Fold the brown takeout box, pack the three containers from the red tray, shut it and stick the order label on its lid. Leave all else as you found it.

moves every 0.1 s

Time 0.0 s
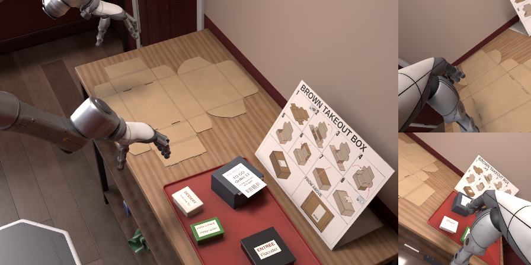C544 R459764502500600500589500545104t509490633i525612635m507613635r489613631e382661444 L432755625500600500411500455103t509510633i525388635m506387635r489387631e357721685

R498499500 L498499500
R498502500e503503501 L498502500
R498508500e503510501 L499509500e500510500
R499515500e502516501 L499516500e500517500
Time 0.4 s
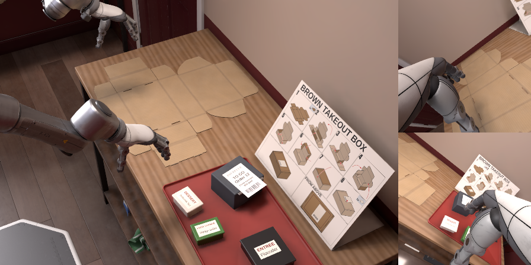C544 R459766502500600500589500545104t509490633i525612635m507613635r489613631e382662444 L432758625500600500411500455103t509510633i525388635m506387635r489387631e357723685

R499517500e502518503 L499517500e500519500
R499511500e502512503 L498511501e500514500
Re502505502 L498503501
hold
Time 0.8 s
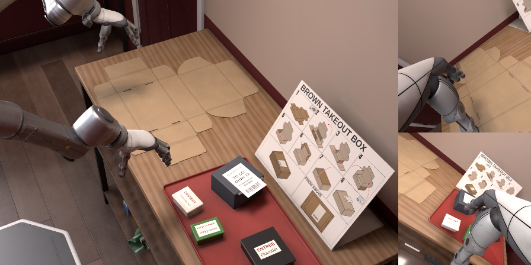C544 R459770502500600500589500545104t509490633i525612635m507613635r489613631e382667445 L432762625500600500411500455103t509510633i525388635m506387635r489387631e357728685

hold
hold
hold
B500504500
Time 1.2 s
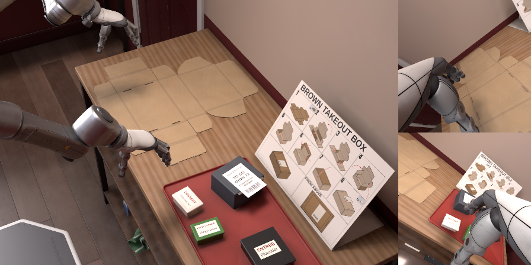C544 R459770502500600500589500545104t509490633i525612635m507613635r489613631e382667444 L432762625500600500411500455103t509510633i525388635m506387635r489387631e357728685

R498499501 B499515499
B499531498
B499544497
B498550498
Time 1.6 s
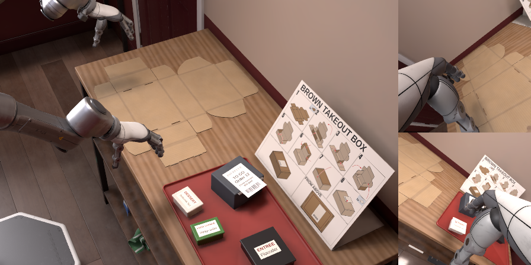C544 R453770513500600500590500544104t509490633i525612635m507613635r489613631e376667454 L426762636500600500410500456103t509510633i525388635m506387635r489387631e352728695

B498546498
B499533498
B500515499
hold
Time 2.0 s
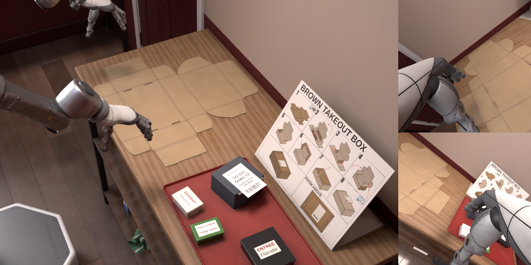C544 R446770525500600499590500544104t509490633i525612635m507613635r489613631e369667466 L420762648500600499410500456103t509510633i525388635m506387635r489387631e346728706

hold
hold
hold
hold
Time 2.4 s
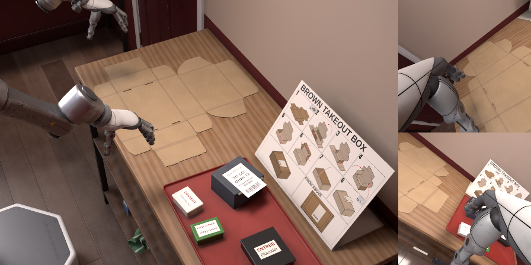C544 R448771522500600500590500544104t509490633i525612635m507613635r489613631e369667465 L421762645500600500410500456103t509510633i525388635m506387635r489387631e346728706

hold
hold
hold
hold
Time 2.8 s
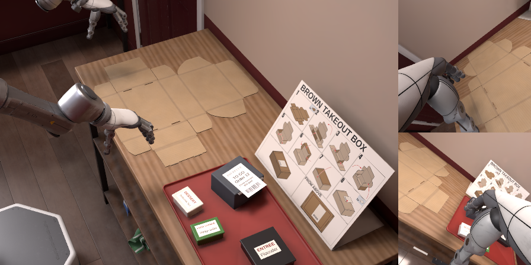C544 R447771522500600500590500544104t509490633i525612635m507613635r489613631e369667465 L421762645500600500410500456103t509510633i525388635m506387635r489387631e346728706

R498499500
Lm500501500
Li497500500m499516499r500509501
Li494500500m498543486r499540495
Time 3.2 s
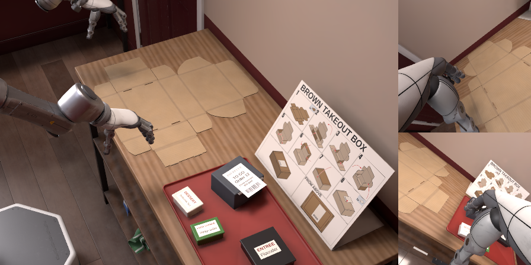C544 R447770522500600500590500544104t509490633i525612635m507613635r489613631e369667465 L421762645500600500410500456101t509510633i523388635m506398635r489393632e346728706

Li493500500m500558462r500566467
Li495500500m501545450r500555446
Li497500500m502521462r502526452
Lr501503474
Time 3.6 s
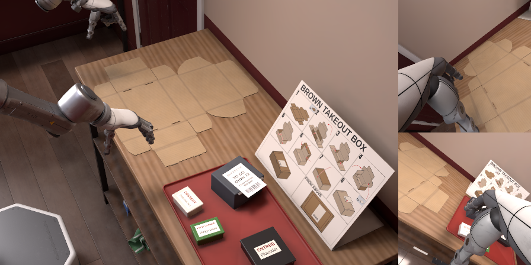C544 R447771522500600500590500544104t509490633i525612635m507613635r489613631e369667465 L421762645500600500410500456073t509510633i517388634m506453583r489457578e346728706

Lm500501494r501500491
Lr500500495
Rm500499500
Ri497500500m499484499r500491501
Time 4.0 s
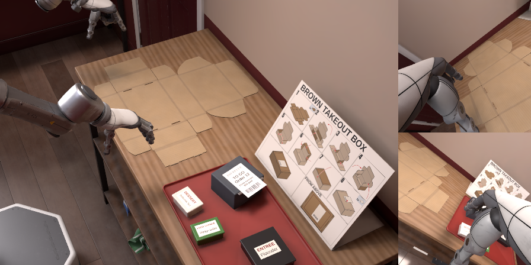C544 R447771522500600500590500544104t509490633i525612635m506612635r489613631e369667465 L421762645500600500410500456072t509510633i516389635m506453580r489456571e346728706

Ri494500500m498457486r499460495
Ri493500499m500442461r500434467
Ri495500499m501455450r500445446
Rm502480462r502474452
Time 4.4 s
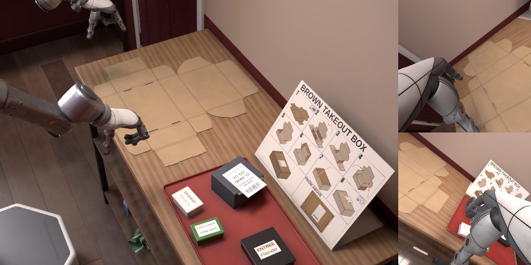C544 R447771522500600500590500544075t509490633i517612634m506549591r488544589e369667465 L421762645500600500410500456072t509510633i516389635m506453580r489457571e346728706

Rm501495483r501496473
Rm500499495
Rr500500495
Rm500500499
hold
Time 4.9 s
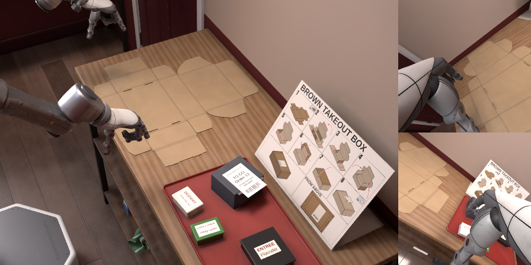C544 R447771522500600500590500544074t509490633i517612634m507547581r489543571e369667465 L421762645500600500410500456072t509510633i516389635m506453580r489457571e346728706

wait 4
R497499496 L499499497 B501502501
R496499491500501500500 L499499492500501500500 B503504503
R495498487 L499499487 B506507505
R494498484500501500500 L500500485500501500500 B508508507
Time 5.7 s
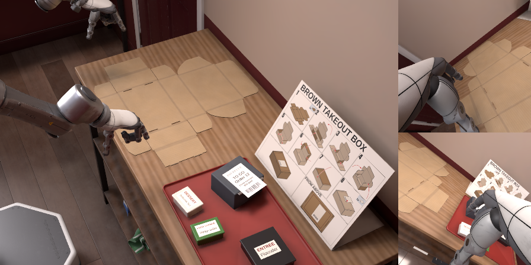C544 R447770522500600500590500544074t509490633i517612634m507547581r489543571e368667466 L421762645500600500410500456072t509510633i516389635m506453580r489457571e348728707

R493499480500502500500 L500500482500502500500 B509510508
R492500478 L500500480 B509511509
R491499476499502500500 L499499478500502500500 B509511509
R492498477499502500500 L499499479 B509511509
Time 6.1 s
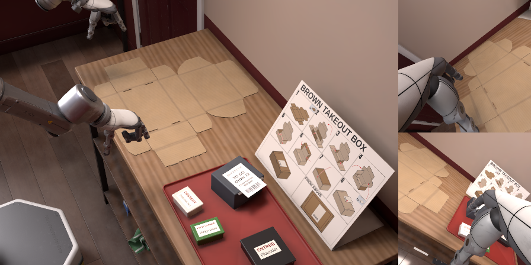C544 R447771522500600500590500544074t509490633i517612634m507547581r489543571e365667471 L421762645499600500410500456072t509510633i516389635m506453580r489457571e352727709

R493498481 L499499482500502500500 B508509508
R495499486500501500500 L500499487 B506508506
R496500490 L500499491 B504505504
R497499494500501500500e499502497 L499499494
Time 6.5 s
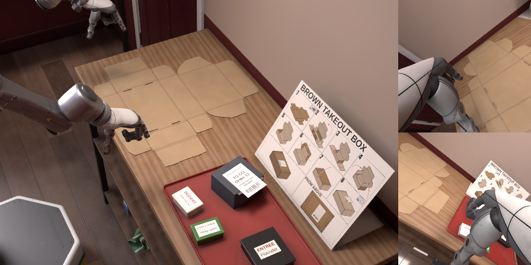C544 R447770523500600500590500545074t509490633i517612634m507547581r489543571e363667475 L421762646499600500410499456072t509510633i516389635m506453580r489457571e354727711

R497499497
hold
hold
hold
